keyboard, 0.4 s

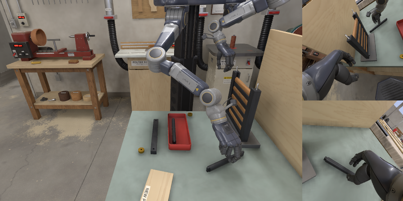R 284 529 528, 0 100 0, 43 0 -90, 31, tips 15 24 125, 24 70 126, 6 70 125, -10 40 66, -22 39 59. L 398 331 994, 0 100 1, -44 -1 90, 33, tips 15 -23 124, 23 -71 125, 6 -70 125, -10 -41 66, -22 -39 59. Base. Camera 578, -1 47 88, 100 3 0

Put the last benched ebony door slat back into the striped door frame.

R> d1 f26 w1 e1 x15 thumb 0 6 0 index 0 -6 0 middle 0 -4 0
